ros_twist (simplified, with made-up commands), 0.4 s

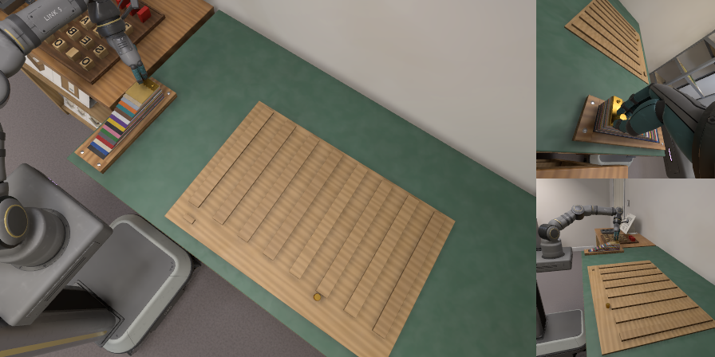R 529 75 946, 0 0 -100, -43 -90 0, 9, tips 13 28 105, 18 49 106, 3 50 106. Base. Camera 246 -505 1702, 30 17 -94, 58 -81 4

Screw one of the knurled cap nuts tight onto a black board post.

twist: {linear: {x: 0.000, y: 0.003, z: 0.002}, angular: {x: 0.01, y: 0.00, z: 1.62}}
gripper: {position: 0.015}
thumb: {thumb_x: -0.002, thumb_y: -0.020, thumb_z: 0.003}
index: {index_x: 0.001, index_y: 0.014, index_z: 0.002}
middle: {middle_x: -0.001, middle_y: 0.013, middle_z: 0.003}
cmd_vel: {linear: {x: 0.000, y: 0.000}, angular: {z: 0.000}}
